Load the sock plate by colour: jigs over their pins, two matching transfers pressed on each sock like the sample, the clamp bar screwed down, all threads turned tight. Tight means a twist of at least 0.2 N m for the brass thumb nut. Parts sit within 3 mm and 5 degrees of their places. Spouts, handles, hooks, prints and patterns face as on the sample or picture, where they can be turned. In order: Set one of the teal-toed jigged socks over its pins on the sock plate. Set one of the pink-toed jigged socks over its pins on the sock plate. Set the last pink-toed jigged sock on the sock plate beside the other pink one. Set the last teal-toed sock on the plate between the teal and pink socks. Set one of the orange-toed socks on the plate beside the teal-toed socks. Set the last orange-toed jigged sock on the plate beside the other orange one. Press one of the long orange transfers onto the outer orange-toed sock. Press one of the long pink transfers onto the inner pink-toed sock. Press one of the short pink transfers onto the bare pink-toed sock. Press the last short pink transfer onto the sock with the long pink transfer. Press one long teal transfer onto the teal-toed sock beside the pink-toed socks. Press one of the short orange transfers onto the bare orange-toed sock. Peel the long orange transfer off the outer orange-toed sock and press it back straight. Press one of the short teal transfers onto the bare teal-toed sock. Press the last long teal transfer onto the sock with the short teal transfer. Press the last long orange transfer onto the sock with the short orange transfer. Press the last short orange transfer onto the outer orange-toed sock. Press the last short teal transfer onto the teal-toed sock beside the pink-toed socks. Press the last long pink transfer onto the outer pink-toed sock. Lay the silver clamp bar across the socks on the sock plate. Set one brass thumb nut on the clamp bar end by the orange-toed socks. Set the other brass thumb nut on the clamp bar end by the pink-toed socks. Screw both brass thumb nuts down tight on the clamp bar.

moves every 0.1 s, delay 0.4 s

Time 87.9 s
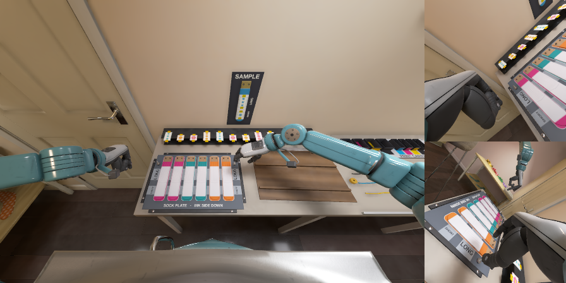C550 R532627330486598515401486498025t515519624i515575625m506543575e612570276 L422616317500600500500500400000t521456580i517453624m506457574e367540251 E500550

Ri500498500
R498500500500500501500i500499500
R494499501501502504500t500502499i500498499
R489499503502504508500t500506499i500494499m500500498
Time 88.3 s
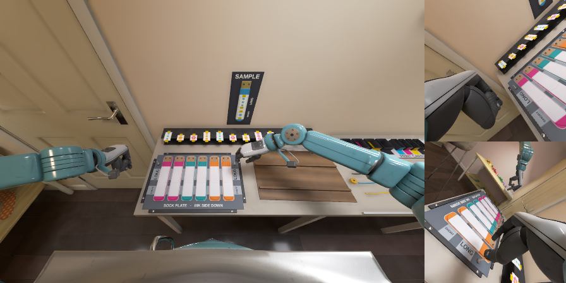C550 R532627330486598515401486498014t515526624i516567625m506543575e612570276 L422616317500600500500500400000t521456580i517453624m506457574e367540251 E500550

R483497505504506512500t500501500i500499500m500501500
R479495508505509515500t500504499i500497499m500500499
R478493510506513518500t500499501i499502501m500500501
R480491513506517521500
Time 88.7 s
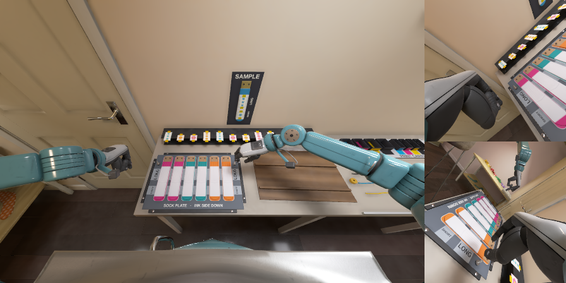C550 R531627331483597516402482500011t515528624i516565625m506543575e612571276 L422616317500600500500500400000t521456580i517453624m506457574e367540251 E500550

R484489516507520522500
R492489518507524522500t500499500e497520482
R502490520506527522500
R514492520505530520500e496520476
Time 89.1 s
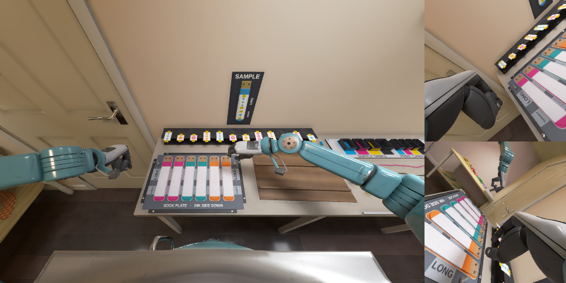C550 R521624335464589527409460513007t515531624i515563625m506543574e611577272 L422616317500600500500500400000t521456580i517453624m506457574e367540251 E500550

R525496518504533518500e496518475
R535501515503534516500e496518473
R542507510501534513500e495518472
R547511504500533510500
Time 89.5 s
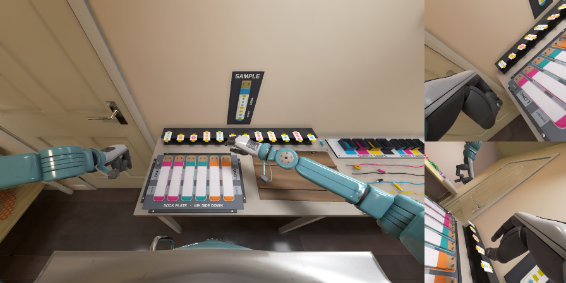C550 R519619343452572550436432536009t515529624i515564626m506543574e609585264 L422616317500600500500500400000t521456580i517453624m506457574e367540251 E500550

R548514498499532508500
R546515493498529506500
R541515491497525504500
R534513490497520502500
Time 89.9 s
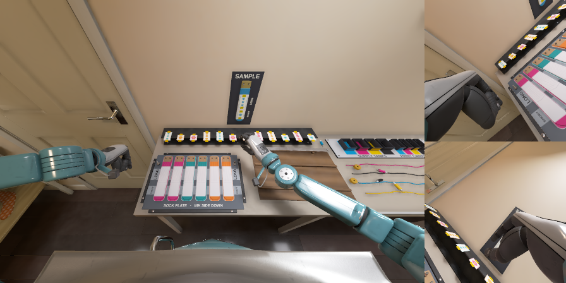C550 R538620350471562573479421558009t515529624i515564626m506543574e607594251 L422616317500600500500500400000t521456580i517453624m506457574e367540251 E500550

R525510491498515501500
R516506494499509500500
R506503497
hold
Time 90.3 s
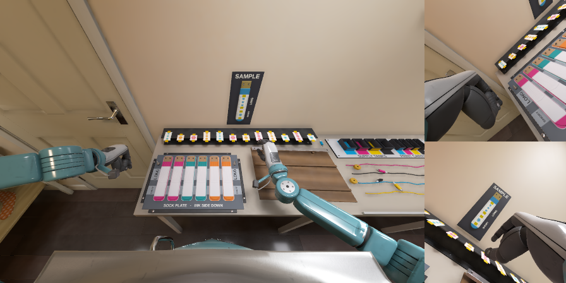C550 R556627346494563577507423564009t515529624i515564626m506543574e606597242 L422616317500600500500500400000t521456580i517453624m506457574e367540251 E500550

hold
hold
R502501502 L507502502502503499500
R505502503 L516505505503506498500
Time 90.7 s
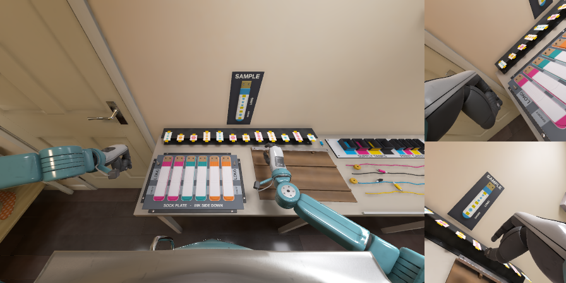C550 R561628345500564577512424564009t515529624i515564626m506543574e606598240 L422616317500600500500500400000t521456580i517453624m506457574e367540251 E500550

R510504505 L527509508506511497500
R512506506 L535512511508514495500
R513507507 L540514512509516494500
R514507507 L541514513510517494500
R514506508 L542514513510517494500e515514527
